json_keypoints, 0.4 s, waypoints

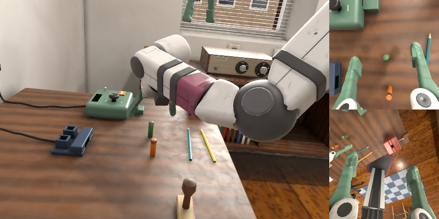R 524 59 1071, 0 0 -100, 0 -100 0, 100. L 477 271 833, 46 -26 -85, -50 -87 0, 100. Camera 26 713 1111, 62 -68 -39, -70 -70 10
{"right": {"points": [524.0, 59.3, 1191.5, 524.3, 119.4, 1071.5, 524.2, -0.6, 1071.4]}, "left": {"points": [422.2, 302.4, 935.3, 447.1, 218.7, 833.4, 506.8, 322.8, 833.2]}}

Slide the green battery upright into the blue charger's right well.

{"right": {"points": [524.1, 59.3, 1191.4, 524.4, 119.4, 1071.5, 524.3, -0.6, 1071.3]}, "left": {"points": [422.1, 302.4, 901.9, 458.7, 238.5, 800.0, 496.2, 303.7, 800.4]}}
